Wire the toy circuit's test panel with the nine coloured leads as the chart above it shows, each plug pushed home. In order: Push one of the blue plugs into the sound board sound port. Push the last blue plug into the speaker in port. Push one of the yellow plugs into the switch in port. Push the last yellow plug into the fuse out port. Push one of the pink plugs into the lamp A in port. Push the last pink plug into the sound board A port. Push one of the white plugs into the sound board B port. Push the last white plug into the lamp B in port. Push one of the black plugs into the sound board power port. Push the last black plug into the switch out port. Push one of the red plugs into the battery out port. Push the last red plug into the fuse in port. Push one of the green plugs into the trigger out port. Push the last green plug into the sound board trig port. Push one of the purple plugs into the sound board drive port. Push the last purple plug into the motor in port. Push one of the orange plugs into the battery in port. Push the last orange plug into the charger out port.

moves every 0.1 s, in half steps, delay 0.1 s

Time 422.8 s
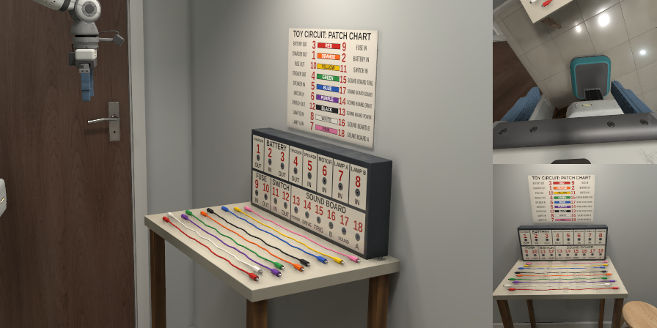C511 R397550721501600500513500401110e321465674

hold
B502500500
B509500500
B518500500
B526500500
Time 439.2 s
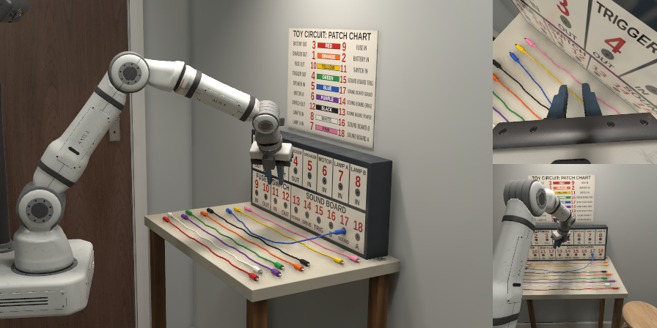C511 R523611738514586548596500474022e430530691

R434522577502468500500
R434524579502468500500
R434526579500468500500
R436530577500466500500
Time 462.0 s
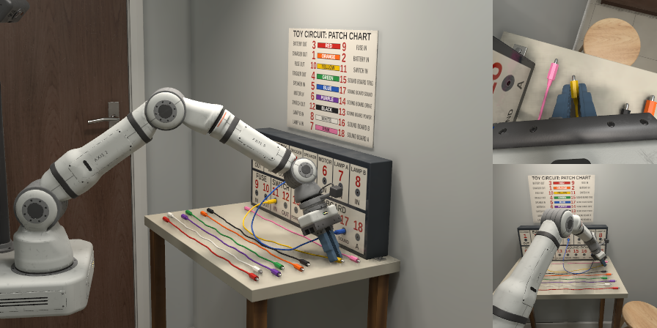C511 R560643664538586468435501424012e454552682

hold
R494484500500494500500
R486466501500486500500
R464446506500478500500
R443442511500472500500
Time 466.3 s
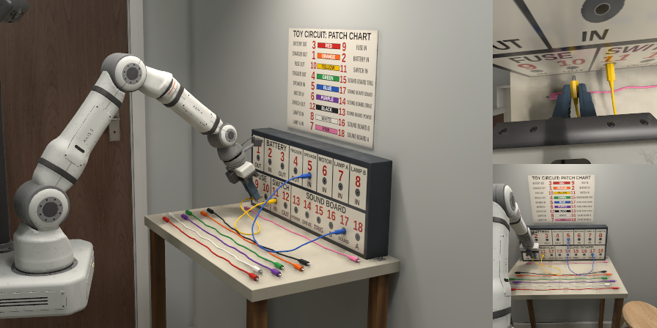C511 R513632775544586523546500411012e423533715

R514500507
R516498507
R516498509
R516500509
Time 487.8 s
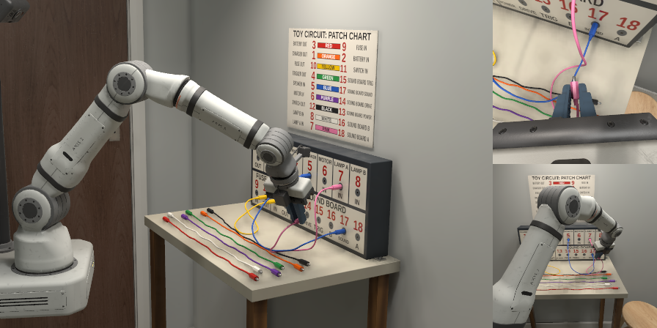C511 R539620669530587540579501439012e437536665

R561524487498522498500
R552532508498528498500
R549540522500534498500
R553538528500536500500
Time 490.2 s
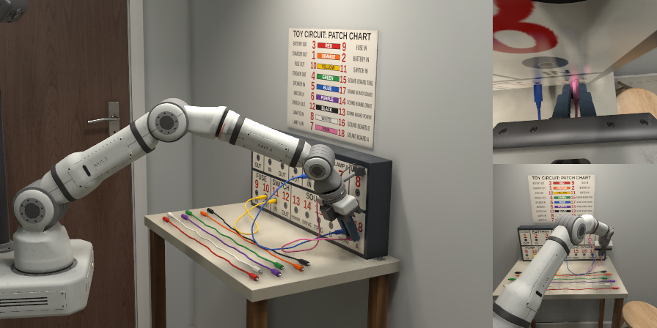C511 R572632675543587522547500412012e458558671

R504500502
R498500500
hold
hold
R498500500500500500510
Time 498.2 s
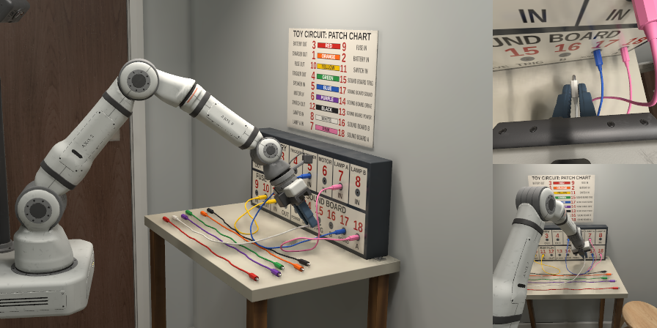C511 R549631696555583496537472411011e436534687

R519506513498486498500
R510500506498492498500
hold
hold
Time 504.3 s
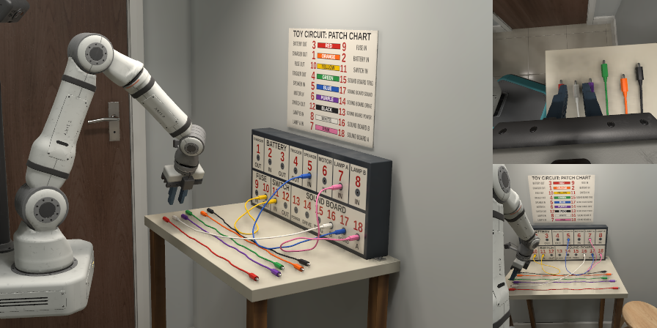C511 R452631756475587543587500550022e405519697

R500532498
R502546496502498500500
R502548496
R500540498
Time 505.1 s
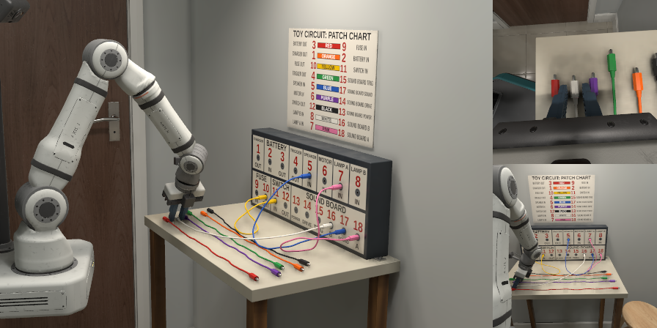C511 R452643755475586544586500550022e413523701

R500500500500500500478
hold
hold
hold
hold
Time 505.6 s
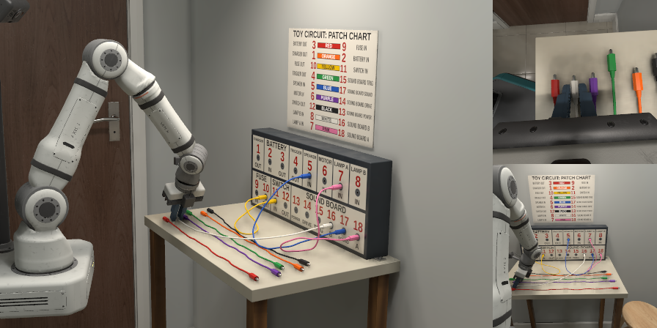C511 R452643755475586544586500550012e413523701

hold
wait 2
R502482496500508500500
R510462490500514500500
R527448477500522500500
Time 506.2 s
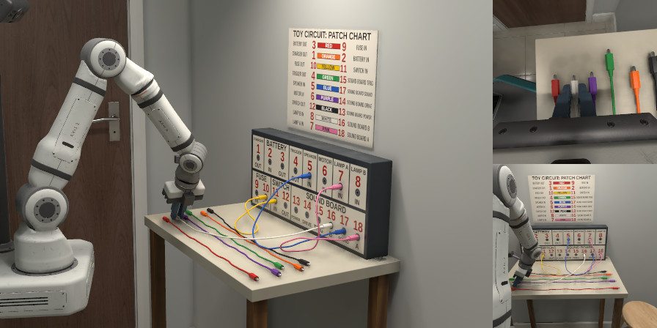C511 R453641755476586545588500547012e412522700

R546444464500528500500
R560446451500530500500
R569452443498528500500
R575462441498528500500
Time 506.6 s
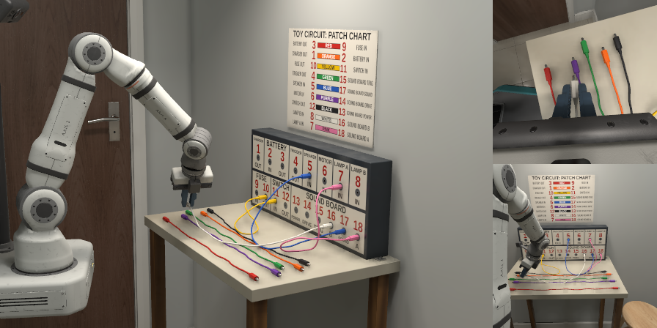C511 R463629746486586549596500528012e406519693

R577468440500528500500
R575472437500528500500
R577472438500528500500
R577474438498528498500
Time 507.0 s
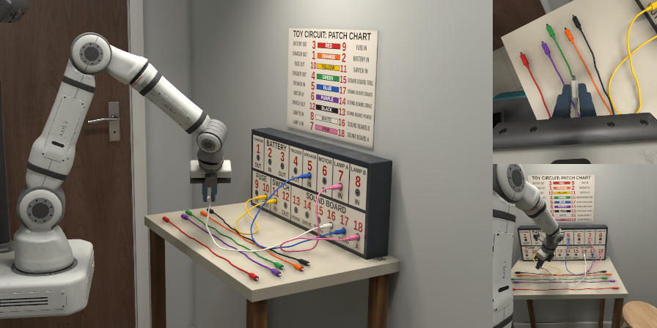C511 R480622732496586550600501507012e407519687

R577476436498530498500
R577478436500532500500
R577478436500532500500
R577480436500532498500
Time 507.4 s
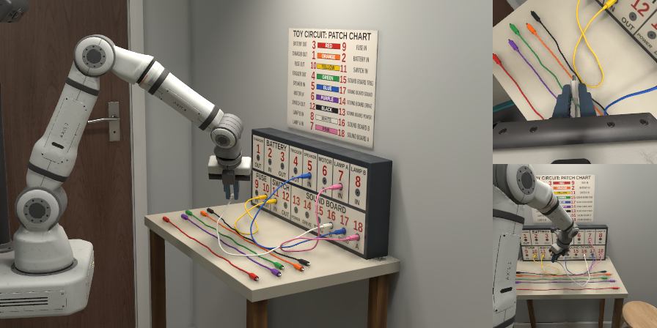C511 R497617718508586550599500484012e411520683

R575480435498534498500
R577482436498534500500
R577482436500532500500
R579482436500532500500
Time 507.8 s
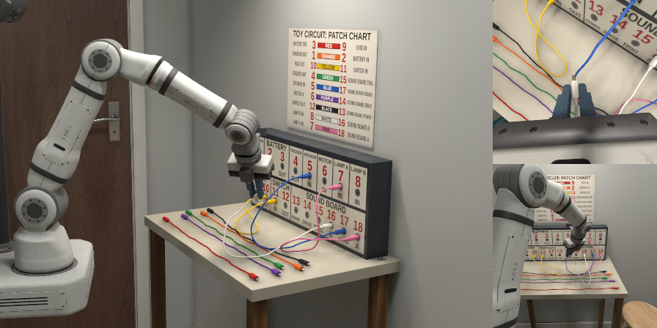C511 R513612704520587546592500460012e417522679

R579480436500532498500
R579480438498530498500
R579480438498530500500
R579480438500530500500
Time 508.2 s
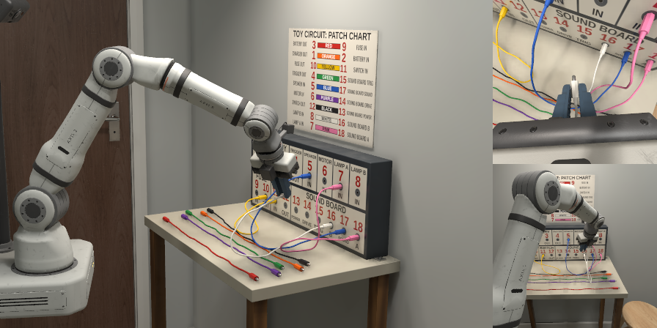C511 R531608690530587540580500440012e425526675

R581482440500530498500
R583482444500530498500
R586484450500532498500
R586490464500532498500
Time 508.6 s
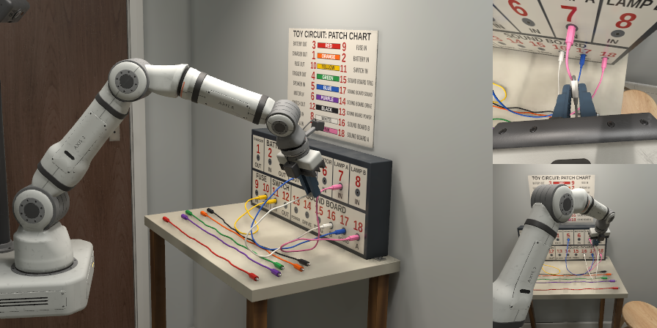C511 R549604677538587533565500424012e435533671

R581494480498530500500
R562498497498522500500
R540500506500516498500
R518500507
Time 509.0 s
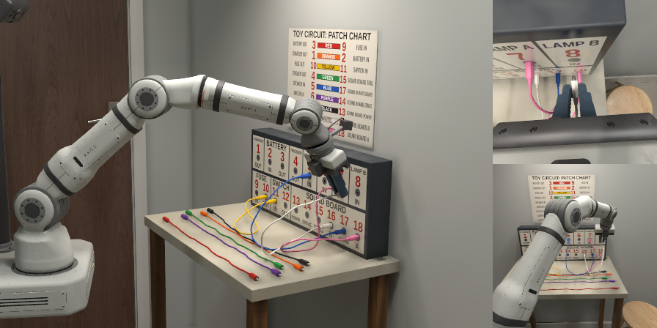C511 R564603673543587524549500413012e446543670

hold
R500500502
hold
hold
hold
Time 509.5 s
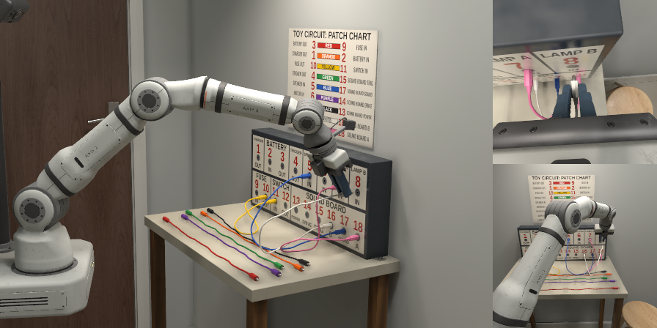C511 R565603674545586524547500412012e447545671

hold
R506500502
R514498507
R516500509
R516500509
R516498507500500500500
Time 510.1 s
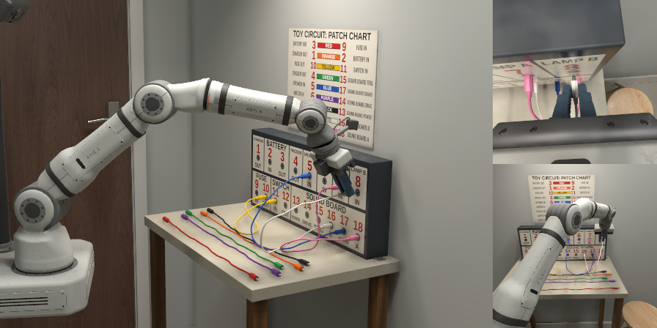C511 R568603675544586524547500412012e449547671

R514500507
R516498509
R518498509
hold
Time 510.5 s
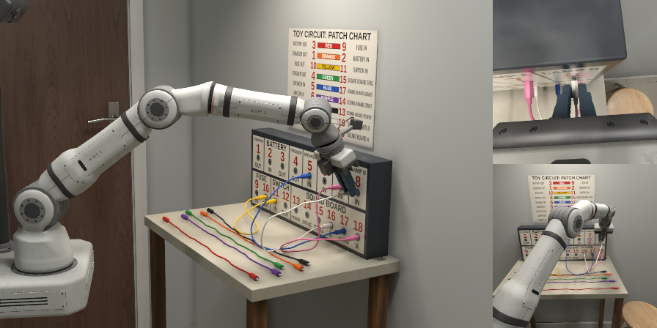C511 R570603676543587523547500412012e452550672

R512498507
hold
hold
hold
R502498502
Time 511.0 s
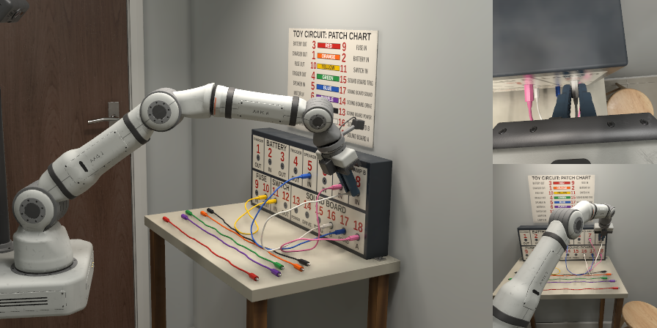C511 R571603677543587523547500412012e453551672

R498498498
R496498498
hold
hold
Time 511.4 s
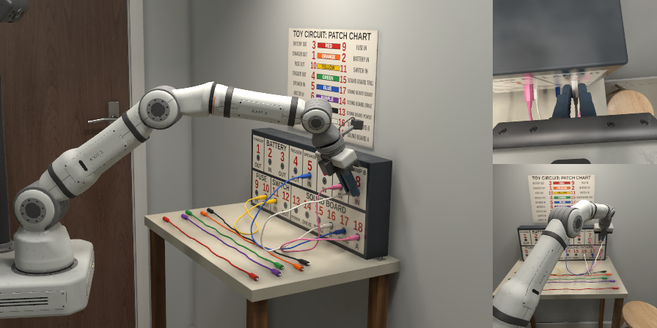C511 R571603677544586524547500412012e452550672

R496498498500500500510
hold
hold
hold
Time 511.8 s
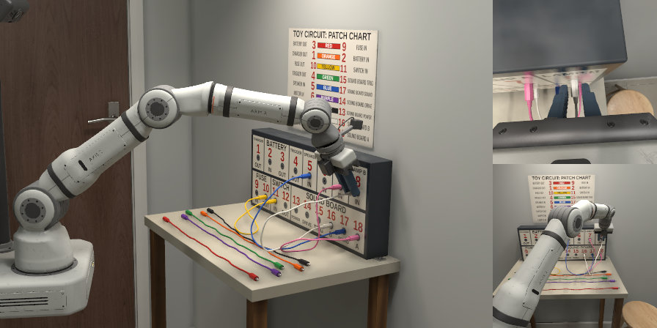C511 R570603677545586524547500412022e452550672

hold
R496490496500506500500
R490480494500514500500
R482470489498522500500
R479468485500530500503
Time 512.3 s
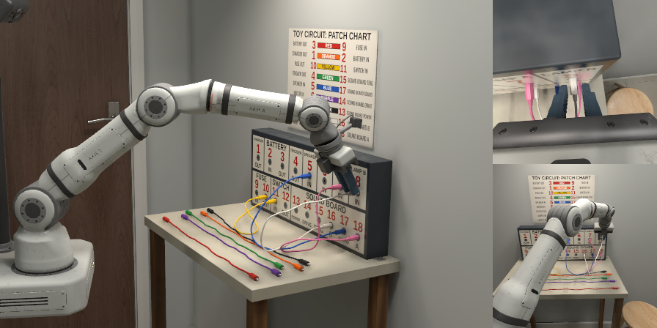C511 R569601676546586521542500409022e450548672

R479470479500534500500
R479476475500536500500
R481486473500536502500
R483496469500538502500
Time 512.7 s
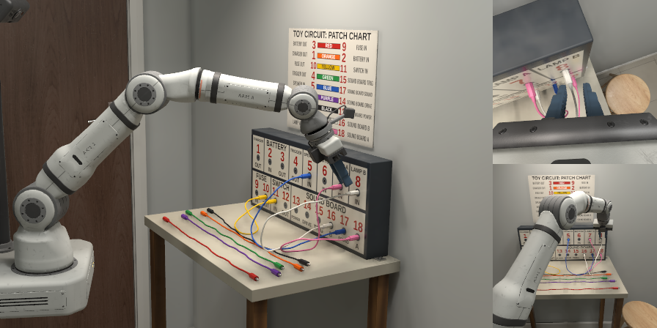C511 R565595671550586510519500402025e443540674

R484506465498538500500
R482512463498536500500
R480520457500536500500
R478532449500536500500
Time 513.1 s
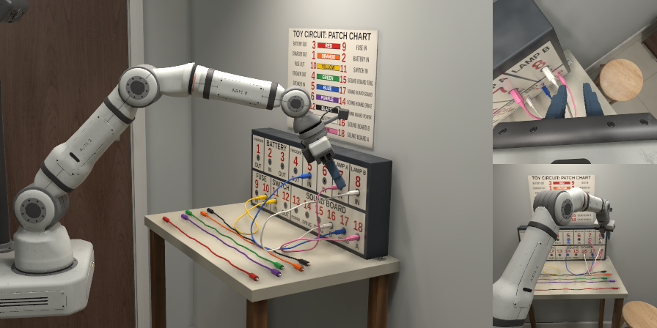C511 R561596664550587495491500400025e440537674

R475544445500536500500
R473554445498536500500
R472560451498536500500
R474562459500536500500
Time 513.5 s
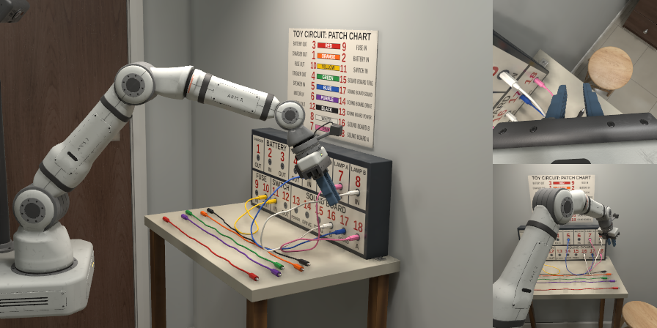C511 R556605653547586482464500407025e438536673

R474562467500536500500
R473560477500536502500
R474556493500538502500
R474552505498538500500
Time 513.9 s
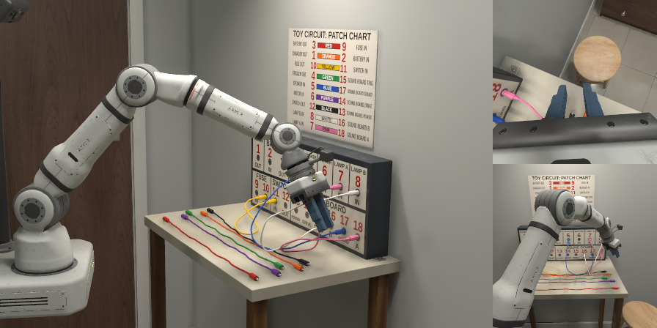C511 R550619645540587470441500420025e440537672

R475542517498534500500
R479534525500530500500
R483524523500522500500
R489516518500514500500
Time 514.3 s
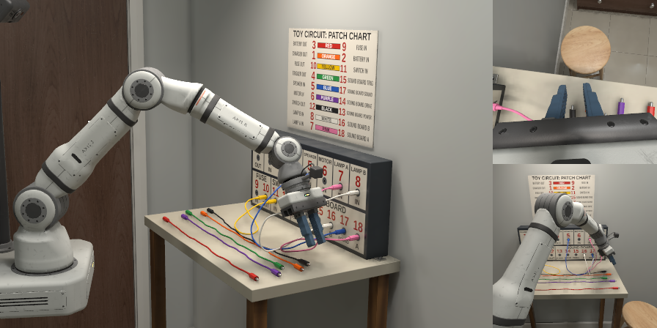C511 R545628648531587461422500438025e442539676

R494506508500508500500
hold
hold
hold
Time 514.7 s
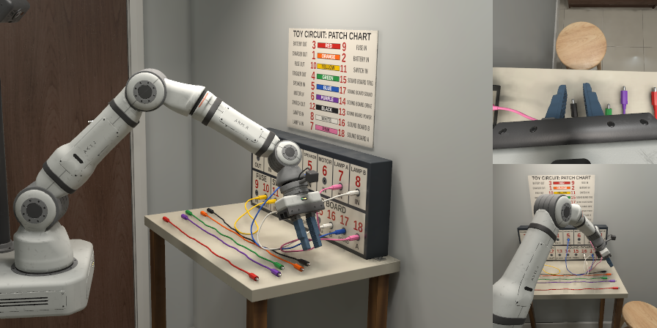C511 R543631650528586459418500443025e443540677

R495506512500500500496
R489516524500498500500
R485524531
R485530531502498500500
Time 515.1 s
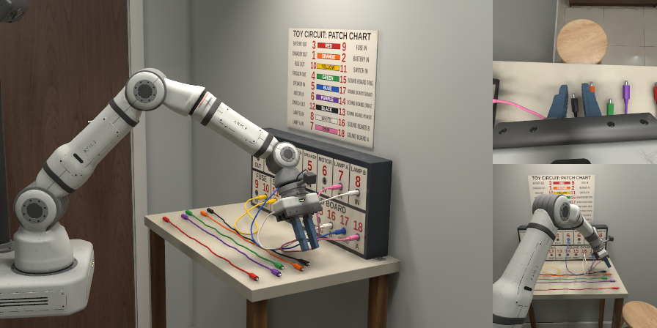C511 R542633654529586459418500442021e443540679

R489536528
R491540522500498500500
R493536512
R496526504
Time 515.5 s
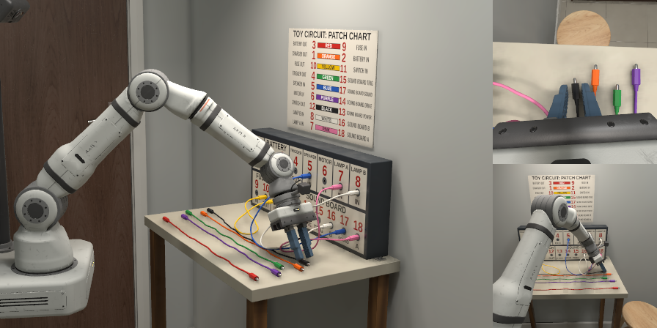C511 R540641659529587460419500442021e444541681

hold
hold
R500502500500500500479
hold
hold
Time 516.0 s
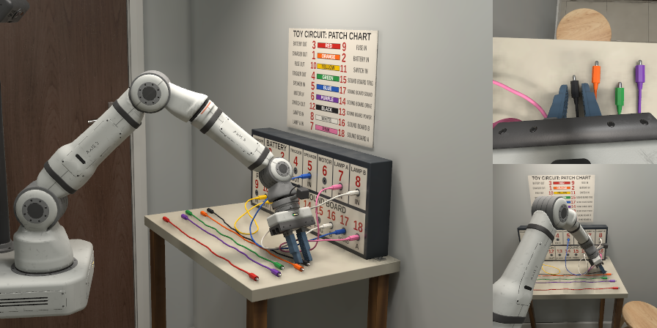C511 R539643659530587460419500441020e445541681

hold
hold
hold
hold
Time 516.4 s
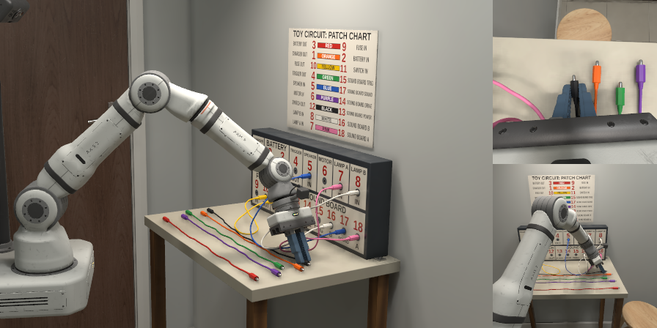C511 R540643660530587460419500441011e445541681

hold
R496488498500494502500
R490472498500486502500
R472454497498478502500
R454444494498470504500
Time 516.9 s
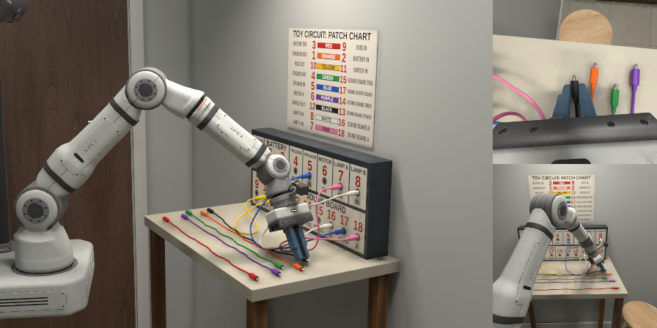C511 R538639659532587462423499436011e442539681

R432444491498466504500
R416448490498466502500
R408454492498468502500
R404458492496470504500
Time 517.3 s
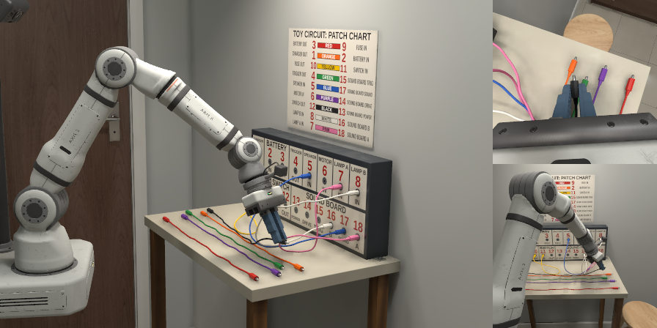C511 R522628657539586468442497419011e425527678

R404460496496470504500
R406460506498468504500
R415456524498466504500
R430454545496464502500
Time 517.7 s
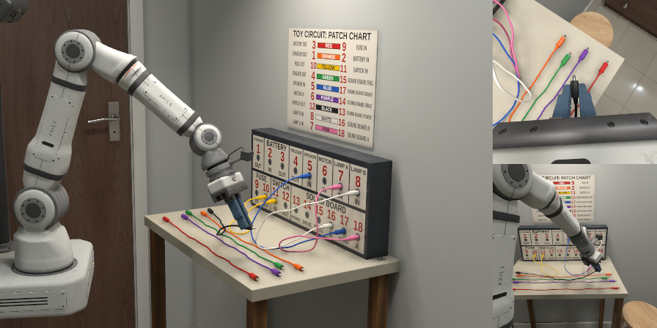C511 R502619658544586476463493407011e402517677

R449454568496464502500
R468456583496466502500
R488460594498470502500
R501464598498472502500
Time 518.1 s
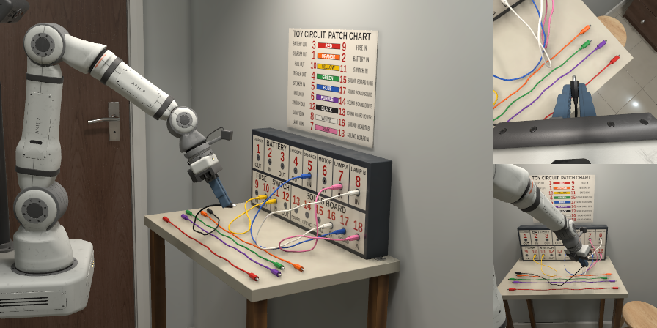C511 R492609673549586485488489401011e383513680

R513470601498474502500
R521474601498476500500
R527484601498478500500
R533496602500478500500
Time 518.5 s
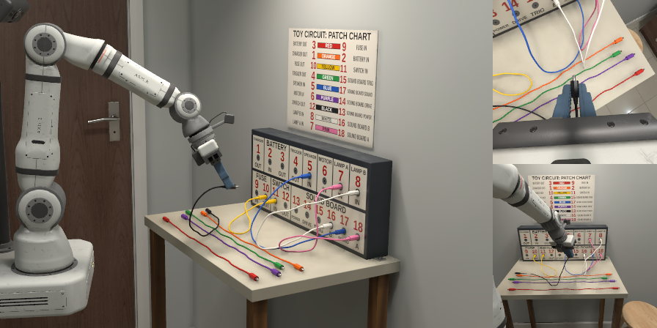C511 R494603694551586492507487401011e382513681

R542512596500480500500
R548526590498482500500
R554542579498486500500
R557556567500488500500
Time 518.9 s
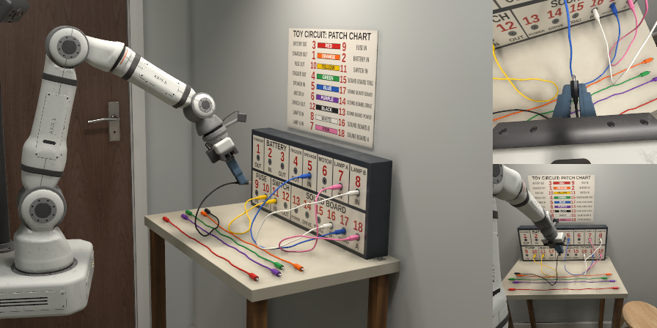C511 R503606714551586498521485403011e393515686

R559564557502490498500
R560568549500490498500
R564568547500488498500
R566564547500486498500
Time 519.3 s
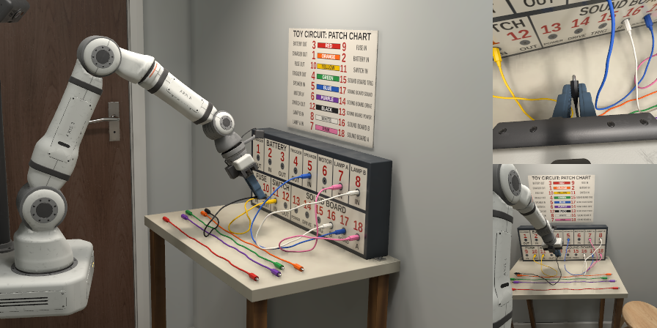C511 R516621726551586502528485405011e411521694

R566554545498480498500
R562542539498476498500
R547524526498480498500
R529510515500486498500
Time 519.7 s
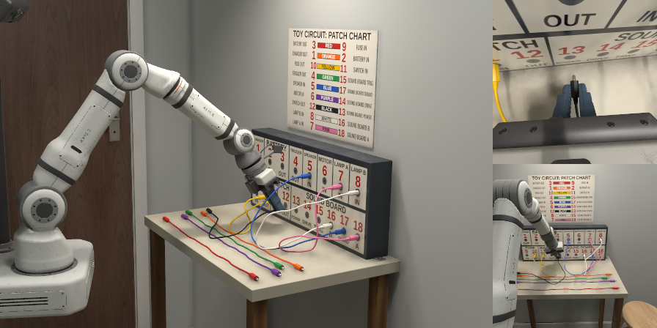C511 R530631735551586508542483411011e426530701

R514502509500492500500
hold
hold
hold
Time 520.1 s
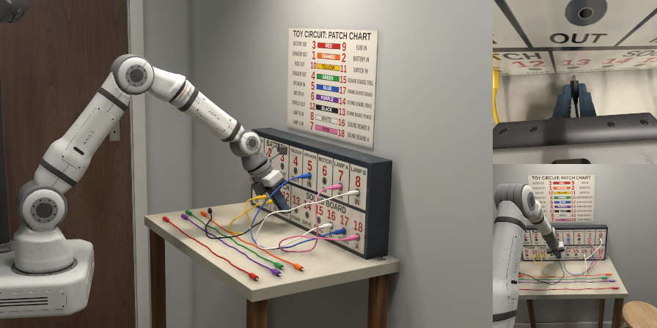C511 R533632737551586510547483413011e430533702

hold
hold
hold
hold
R504500502500500498500
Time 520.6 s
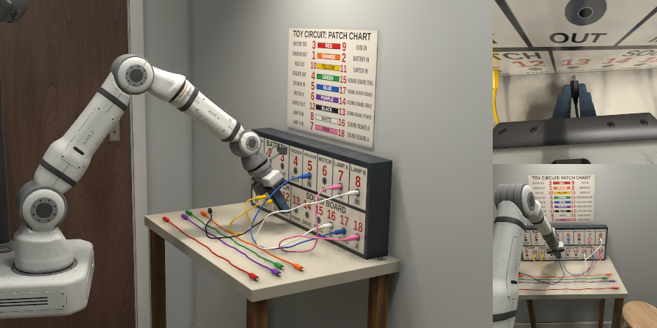C511 R533632737551586510546483413011e430532702

R510500504
R514500507
R514500509
R514500509
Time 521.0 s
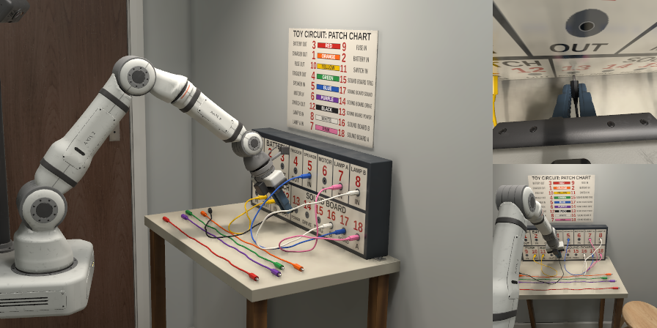C511 R535632738551585510546483413011e431533702

R516500509
R518500509
R518500509
R516500509
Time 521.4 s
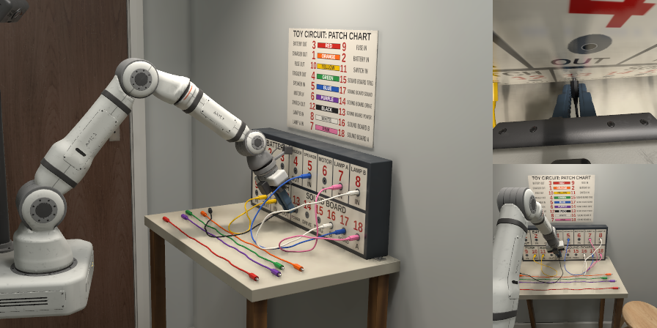C511 R537632739550586510546483413011e433535703

hold
hold
hold
hold
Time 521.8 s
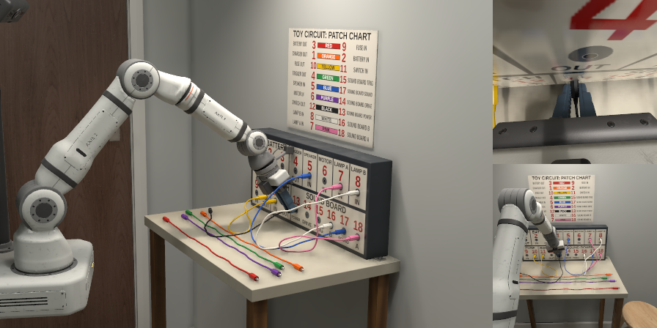C511 R537632739550586510546483413011e434536704

R502500502
R496500500
R496500498
hold
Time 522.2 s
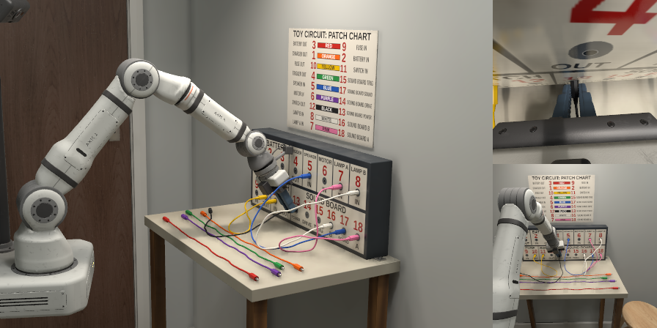C511 R537632739552585510546482413011e433535703

hold
hold
R496498498500502502511
hold
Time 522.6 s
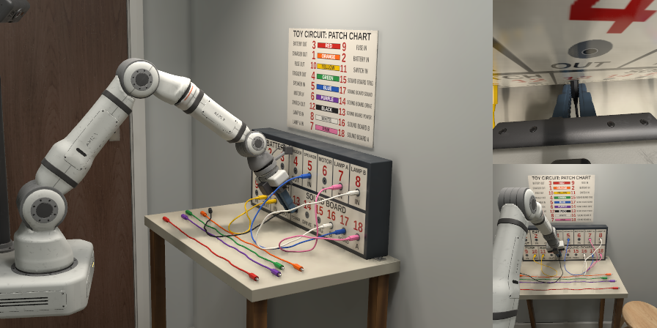C511 R537632739552585510546483413011e433535703

hold
R498500500
R494492500500498500500
R484476501500494500500
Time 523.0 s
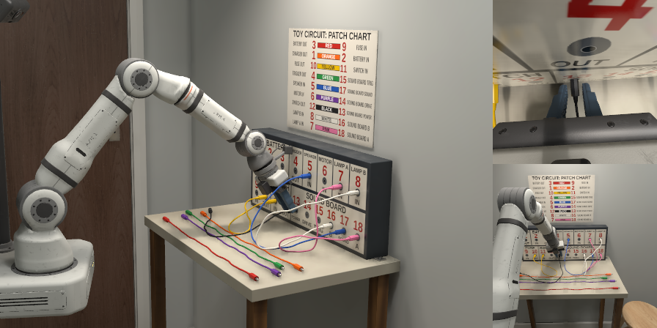C511 R537632739551585510546483413022e433535703

R472454507502488500500
R459436518502480502500
R452428534504472502500
R450430548504466504500
